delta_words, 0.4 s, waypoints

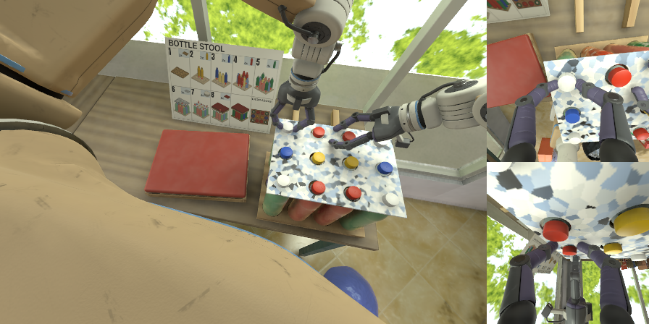R 248 441 324, -59 76 28, -43 0 -90, 30, tips 0 -24 146, 0 23 147. L 124 441 352, 0 100 0, 97 0 -25, 23, tips 0 19 145, 0 -21 146. Base. Head 31 61. Camera 1478, 0 88 48, 100 0 0

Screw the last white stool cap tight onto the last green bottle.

R right 1 down 9 near 2 tipright 1 open 3t500501500i500503502 L left 1 down 2 away 2 cw 32 close 15t500472485i500541477 B500500500
